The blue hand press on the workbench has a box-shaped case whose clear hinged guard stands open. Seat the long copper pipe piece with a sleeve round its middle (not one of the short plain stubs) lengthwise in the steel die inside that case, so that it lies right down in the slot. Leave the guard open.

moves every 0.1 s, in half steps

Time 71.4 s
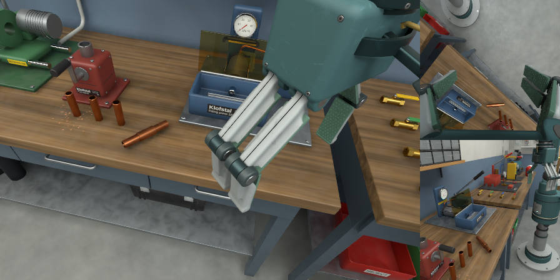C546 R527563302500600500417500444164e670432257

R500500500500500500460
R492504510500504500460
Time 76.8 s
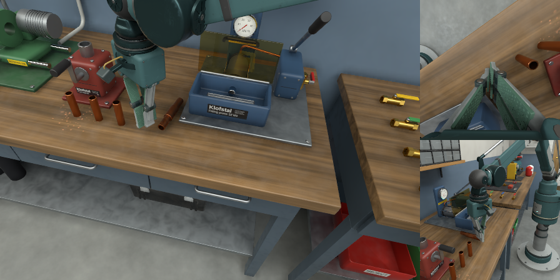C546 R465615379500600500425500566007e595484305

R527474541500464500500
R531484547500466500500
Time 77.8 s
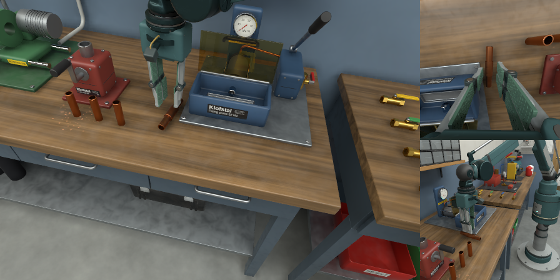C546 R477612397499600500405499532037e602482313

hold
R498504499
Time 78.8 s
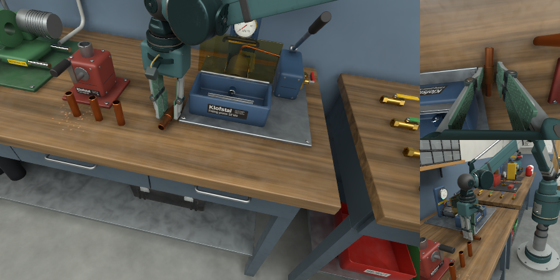C546 R477623397500600500405500532037e599486314

R500500500500500500463
hold
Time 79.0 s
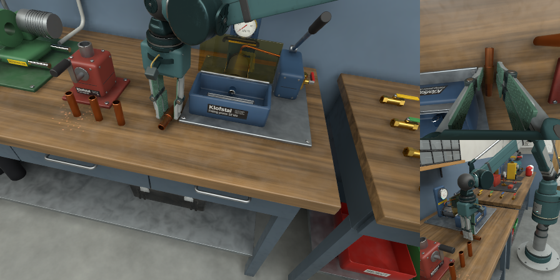C546 R477623397500600500405500532037e599486314

hold
hold
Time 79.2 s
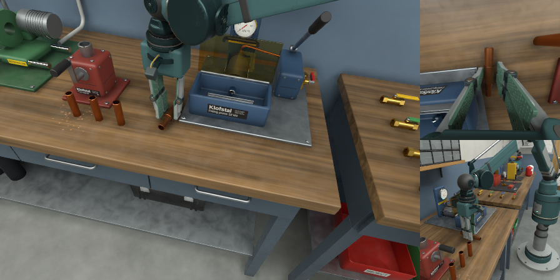C546 R477623397500600500405500532037e599486315

hold
hold
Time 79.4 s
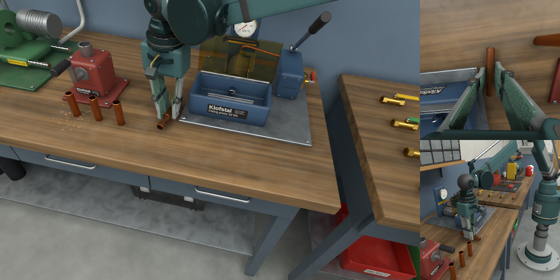C546 R477623397500600500405500532026e599486314

hold
hold
R502476501
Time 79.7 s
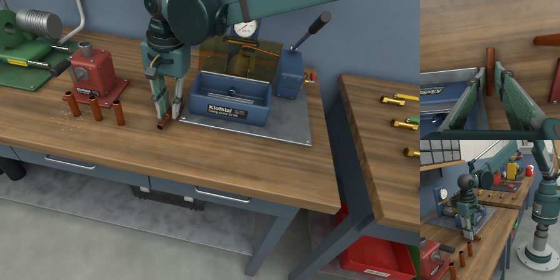C546 R477623397500600500405500532026e599486314

R502450501500502500500
R503424499500512500500
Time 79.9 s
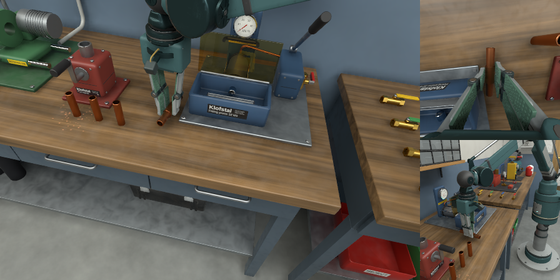C546 R477618397500600500406500533026e600484314

R500414500500522500500
R504418500500530500500
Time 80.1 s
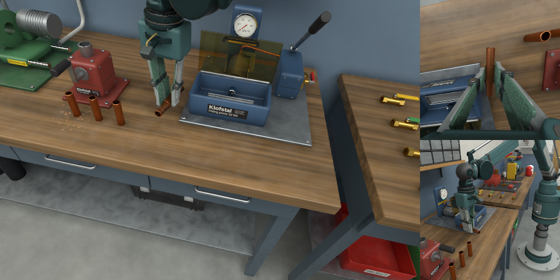C546 R477611397500600500408500538026e602481312

R506440502502534501500
R511452504502538501500
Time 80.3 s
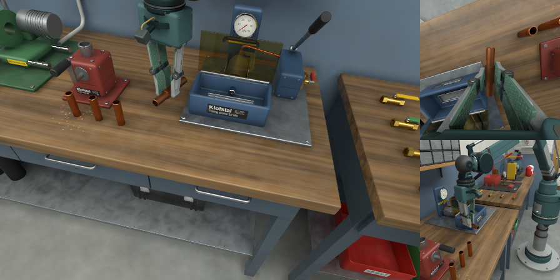C546 R478601398500600500415500552026e604478311

R516454504500538500500
R524460505499538502500
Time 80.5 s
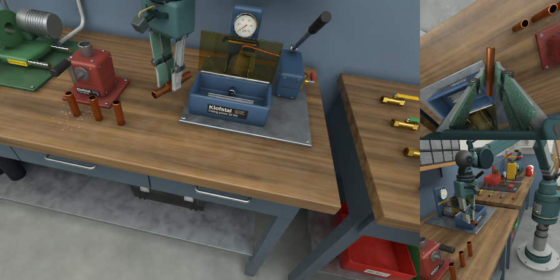C546 R480596398500600500423500564026e606476310

R531466508500538500500
R539474511500538500500
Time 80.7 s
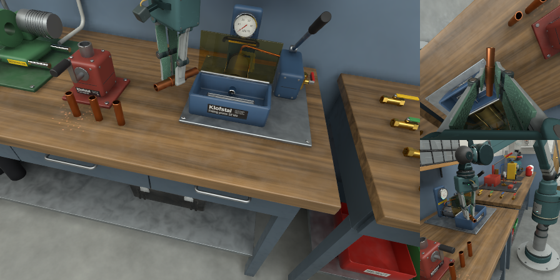C546 R483592399500600500434500575026e609473309

R542484513500538500500
R547488512500538500500
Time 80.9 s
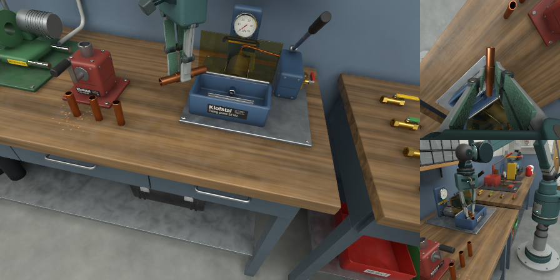C546 R488590400499600500446499584026e613470309

R547494512499536497500
R547498512499536497500
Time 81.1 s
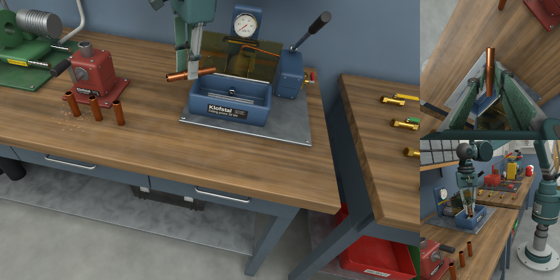C546 R493590402499600500458500591026e616467309

R547502512501538498500
R549502513501538498500
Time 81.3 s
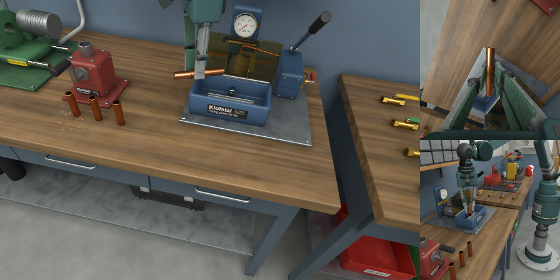C546 R498590403499600500472500596026e619465309

R547502512499538497500
R547506512498538499500
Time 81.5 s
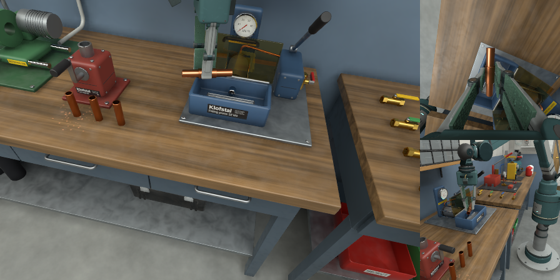C546 R503590404500600500487500599026e622463308

R549510513500538500500
R556514516501536498500
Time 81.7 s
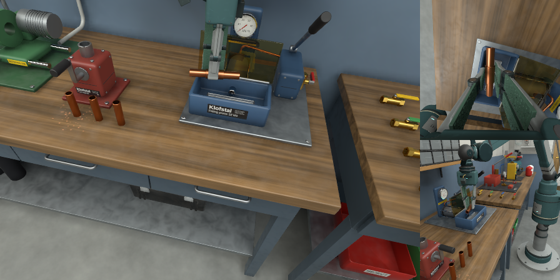C546 R507591405499600500498500600026e625461308

R560522517499534497500
R554534515499522497500
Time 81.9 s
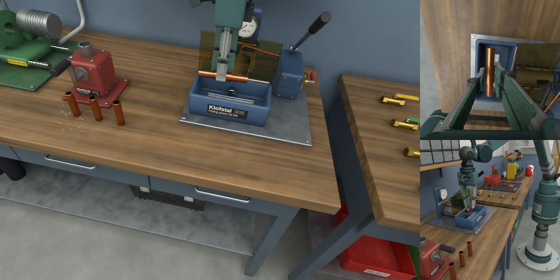C546 R516594408499600500515500599026e628460309

R543542511501510498500
R522540504
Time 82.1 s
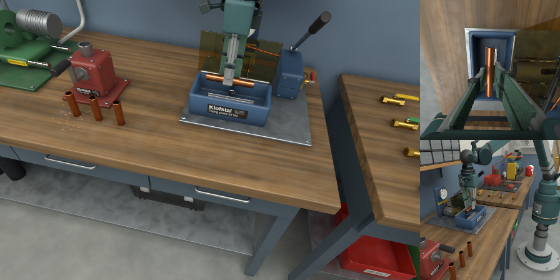C546 R520599409499600500519500598026e629460310

R507528503
R499514502
